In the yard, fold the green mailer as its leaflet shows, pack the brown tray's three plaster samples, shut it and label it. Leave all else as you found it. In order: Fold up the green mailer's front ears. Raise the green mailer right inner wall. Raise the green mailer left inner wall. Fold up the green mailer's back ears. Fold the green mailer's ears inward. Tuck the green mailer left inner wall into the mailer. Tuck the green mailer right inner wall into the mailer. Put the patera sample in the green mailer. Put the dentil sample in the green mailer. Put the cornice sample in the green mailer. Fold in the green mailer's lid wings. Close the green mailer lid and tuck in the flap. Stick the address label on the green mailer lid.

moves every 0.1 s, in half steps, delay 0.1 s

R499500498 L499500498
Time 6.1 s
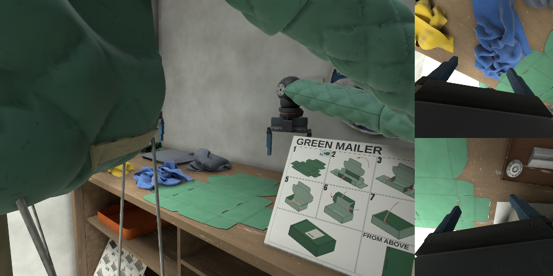C509 R567549482500600500591500459110e612511366 L435549564500600500591500459110e332513494

R499494498 L499494498
R499482498e498484505 L499482498e505484502
R499466498e497466504 L499466498e505466502
R501450497e497452504 L499450498e506452503
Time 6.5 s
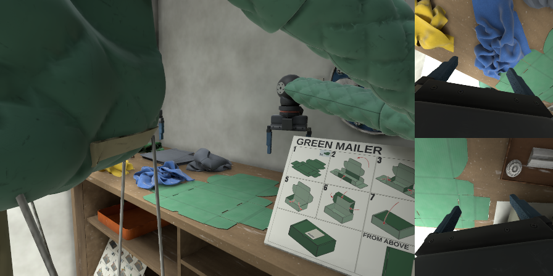C509 R567545482500600500591500459110e612508366 L435545565500600500591500459110e332509494

R500446496e498454505 L498446496e506454503
R499448498e498454505 L499448498e506454503
R499454498e498456505 L499452498e506456503
R499456498e498456505 L500456500e506456503
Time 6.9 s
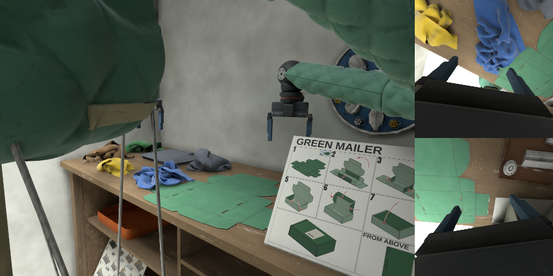C509 R567534482500600500591500459110e612498366 L435534564500600500591500459110e332499494

R499462498e497460504 L499462498e507460501
R499478498e496470502 L501478497e506470499
L501492497
hold
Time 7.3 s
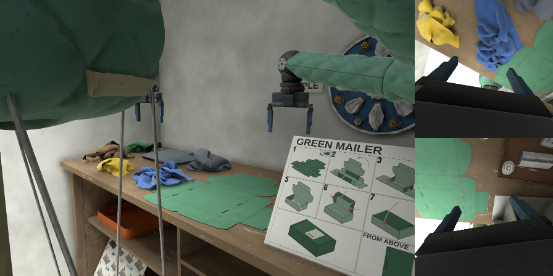C509 R567529482500600500591500459110e612491366 L435529565500600500591500459110e332492494

hold
hold
L498498496
B499502501
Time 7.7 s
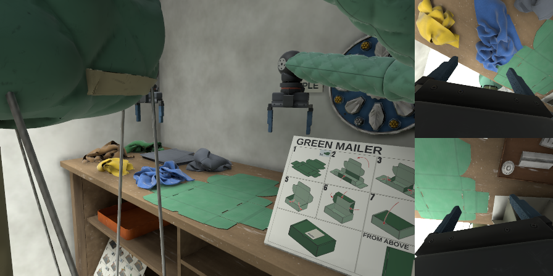C509 R567529482500600500591500459110e612491366 L435529565500600500591500459110e332493494

B497510507
B494522514
B490533521
B487542527
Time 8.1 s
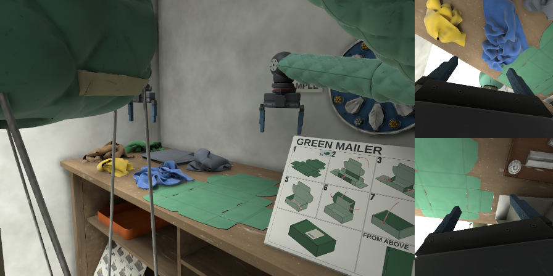C509 R554529488500600500593500462110e603491373 L419529565499600500593500462110e318493491

B485549532
B484552534
B484550533
B485547532
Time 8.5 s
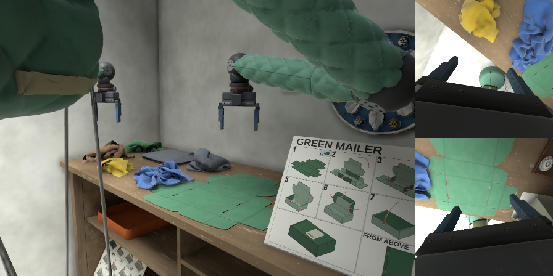C509 R518529500500600500596500471110e578491391 L376529565500600500596500471110e284493482

B488540527
B491530520
B495519512
hold
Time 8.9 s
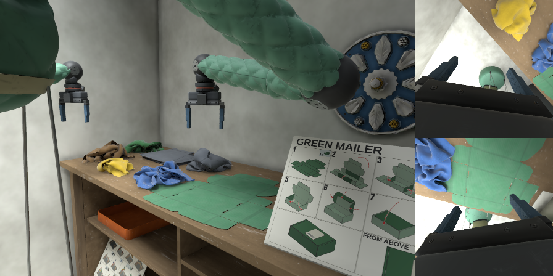C509 R495529507500600500597500477110e562491401 L350529563500600500597500477110e263493474

hold
hold
hold
hold
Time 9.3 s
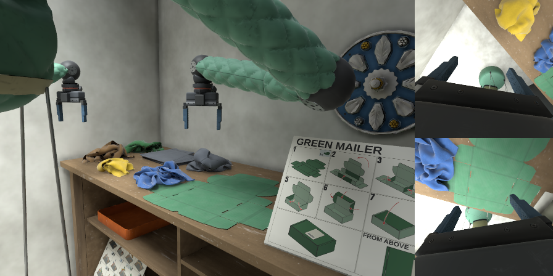C509 R495529507500600500597500477110e561491402 L350529563500600500597500477110e262493474

hold
hold
hold
E494498
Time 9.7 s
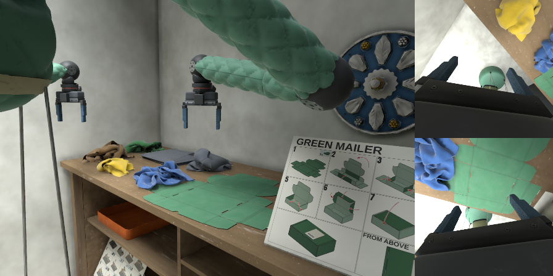C509 R495529507500600500597500477110e562491402 L349529563500600500597500477110e262493474

E473490
E443479
E415469
E404466
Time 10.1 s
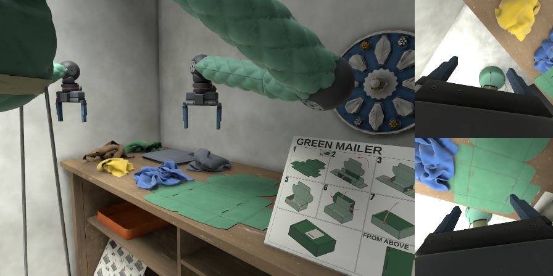C509 R495529507500600500597500477110e562491402 L350529563500600500597500477110e262493474

E416470
E446481
hold
hold
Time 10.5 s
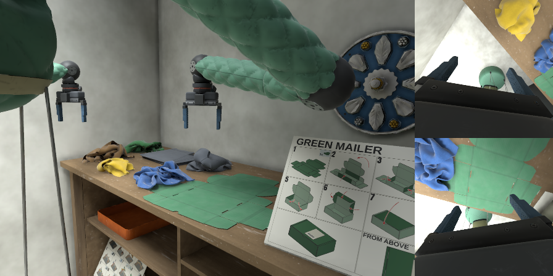C509 R495529507500600500597500477110e562491402 L350529563500600500597500477110e262493474

hold
hold
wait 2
R508516476500502500460 L533516477500504500460
R515532452500504500460 L569532456500508500460
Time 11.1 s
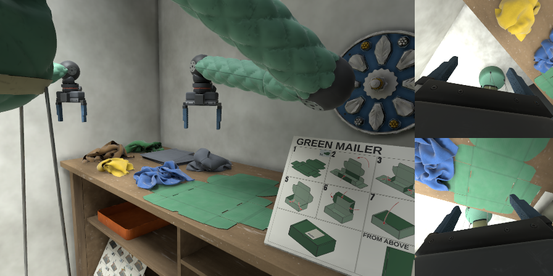C509 R495529507500600500597500477110e562491400 L350529563500600500597500477110e263493474

R521542441501508501460 L590542444499510499460
R521538444501508501460 L586538445500512497464
R519540442501510501470 L586540445500514497500
R518540444501512501500 L583538448499512499500
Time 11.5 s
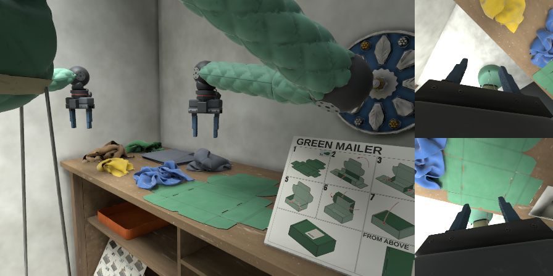C509 R499537495499600500596501472046e567492387 L368537552501600500595499469056e271501474

R518540444500514503500 L586542445499512499500
R519540445500514503500 L583540448499512499500
R517538445501512501500 L582538449500514497500
R518540444501512501500 L584540446500514497500e552528505
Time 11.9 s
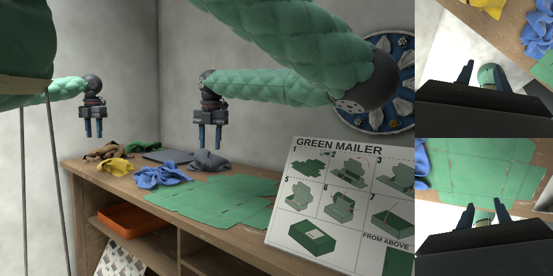C509 R503546484498600501593502463044e570490375 L386545541502600498592498461045e281508474

R518540444501512501500 L583540445499514499500
R518540444501514501500 L584540446499512499500
R517538445501514501500 L583540448500512497500
R518538444500512503500 L584542446500514497500
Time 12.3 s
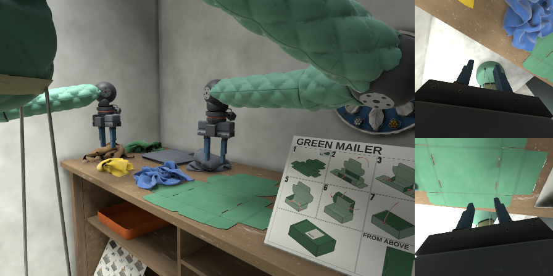C509 R507554473497600502589504454044e574487363 L403554530503600498588497452045e292514474

R518540444500512503500 L584540446500514497500
R518540444501514501500 L582540446499512499500
R517540445501514501500 L582540446499512499500
R517538445501512501500 L582538449499512496500
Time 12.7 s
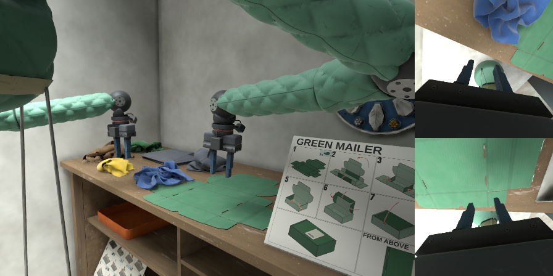C509 R511562461496600503584505446044e576482352 L421562519503600497583495444045e305521473

R517538445501512501500 L583540448499514496500e564520497
R517536445501512501500 L580538448500512497500
R517538445500514500500 L580538448501510499500
R517536448501512501500 L579536449500508497500
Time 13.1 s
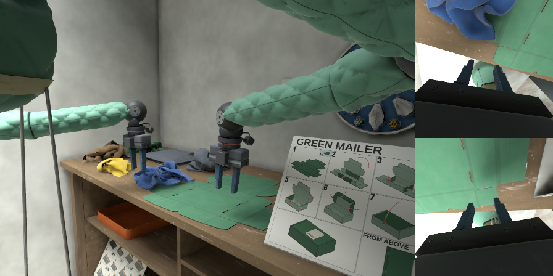C509 R515570450495600504579507439044e578477343 L439571509505600496577493437045e319525472

R510522468501508501500 L546524470
L517510486
R496500499 L497502500500500500500
hold
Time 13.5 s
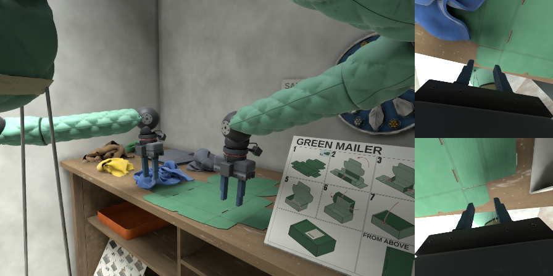C509 R517575444495600505576507435044e579475340 L448575503505600495576493435045e324527471

hold
hold
R497500497 L494500497
hold
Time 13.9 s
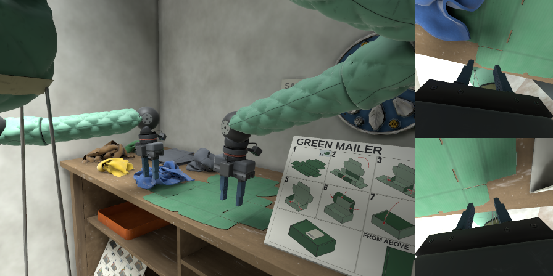C509 R517575444495600505575507435044e579474340 L448575503505600495575493435045e324527471

R496500499 L494500497
hold
hold
hold
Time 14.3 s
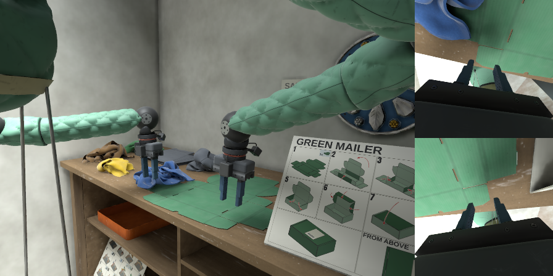C509 R517575444495600505576507435044e579475340 L447575503505600495576493435045e324527471

Le500486514
Le494468534
Le492456547
Re501498507 Le492450549
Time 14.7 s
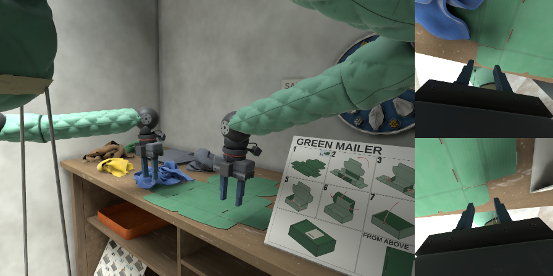C509 R517575444495600505576507435044e579475340 L447575503505600496576493435045e322522476

Le495448547
Le496448545
Le499448545
Le501458535
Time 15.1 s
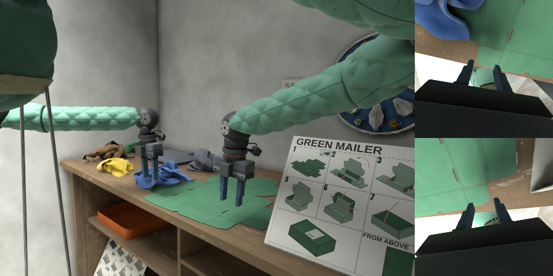C509 R517575444495600505576507435044e579474341 L447575503505600496576493435045e320511486

hold
hold
hold
Re503494511
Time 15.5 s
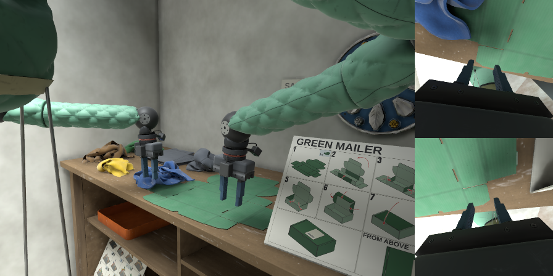C509 R517575444495600505576507435044e579474341 L447575503505600495576493435045e320508488

Re507484519
Re510478521
Re508480523
Re508480520
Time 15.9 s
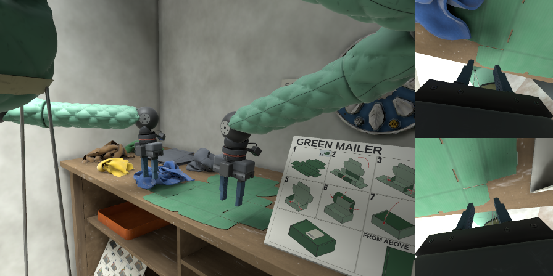C509 R517575444495600505576507435044e581469344 L447575503505600495576493435045e320508488

Re507482519
Re505484520
Re507482521
Re507480521
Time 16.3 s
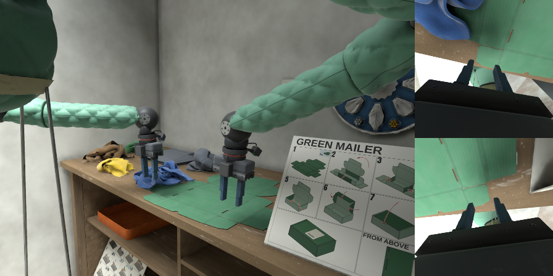C509 R517575444495600505576507435044e583465348 L447575503505600495576493435045e320508488

Re505482520
Re504484518
Re504486518
Re504486518
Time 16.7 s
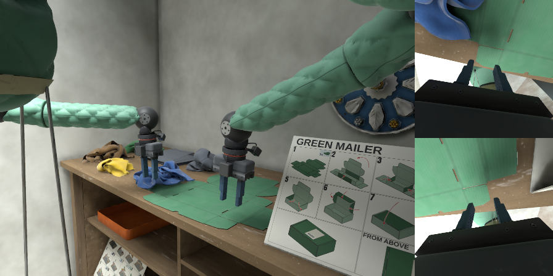C509 R517575444495600505576507435044e584461351 L447575503505600495576493435045e320508488

Re504486518
Re504484518
Re502486520
Re502486520
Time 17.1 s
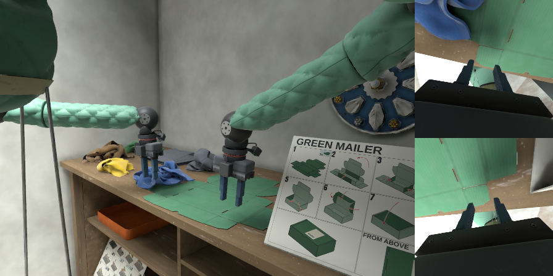C509 R517575444495600505576507435044e585457354 L447575503505600495576493435045e320508488

Re502486520
Re502484520
Re503486517
Re502486520
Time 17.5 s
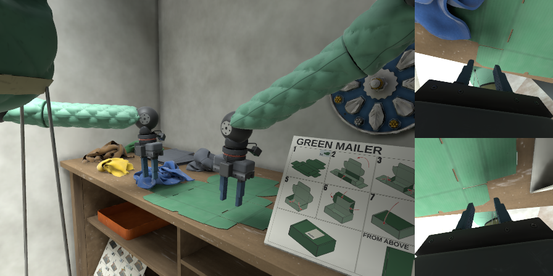C509 R517575444495600505576507435044e586454358 L447575503505600495576493435045e320508488

Re502484523
Re501484524
Re501484521
Re501486521
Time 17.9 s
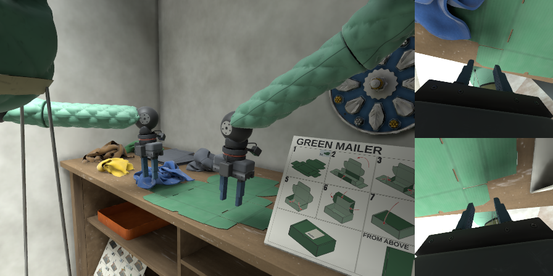C509 R517575444495600505576507435044e586450361 L447575503505600495576493435045e320508488

Re501482524
Re501482524
Re501480524
Re500484525
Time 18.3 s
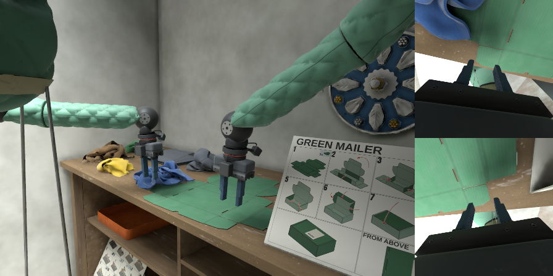C509 R517575444495600505575507435044e587446365 L447575503505600495576493435045e320508488

Re500484525
Re501480524
Re499478528
Re498480530
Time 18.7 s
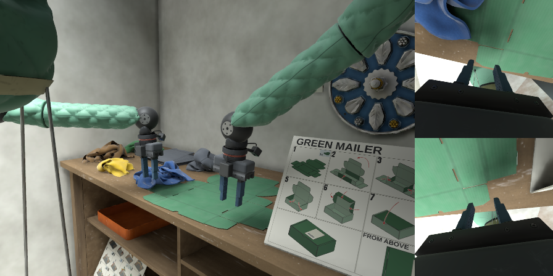C509 R517575444494600505576508435044e587442369 L447575503505600495576493435045e320508488

Re498478532
hold
Re498488518
hold
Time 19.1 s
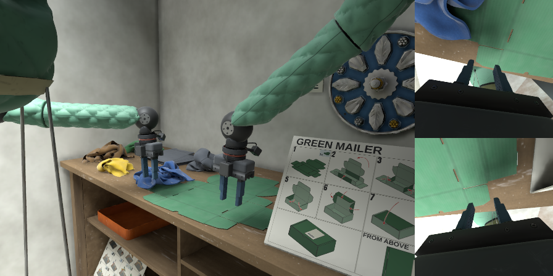C509 R517575444495600505576507435044e587438373 L447575503505600495576493435045e320508488

hold
hold
hold
R494528500e496528510 L497528500
R494556500e491552514 L496558501
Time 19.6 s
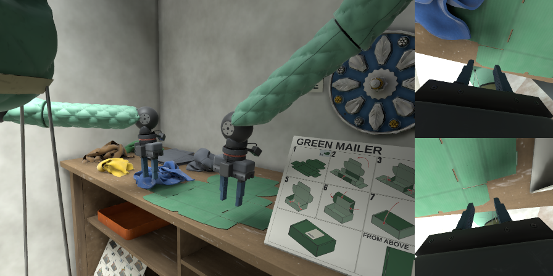C509 R517576445495600505576507435044e586439374 L447576503505600495576493435045e320509487

R494574500499498499500e491564511 L496576501
R496566501e488560511 L497566503
R496552499e490544513 L496552499
R496532499 L499532499
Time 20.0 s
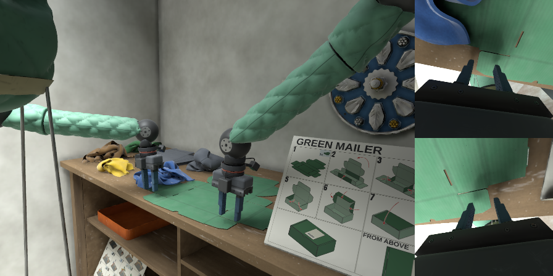C509 R516590445495600504576506435044e584451376 L447590504505600495576493435045e322513484

R496516501 L497518497
hold
L497504497
hold
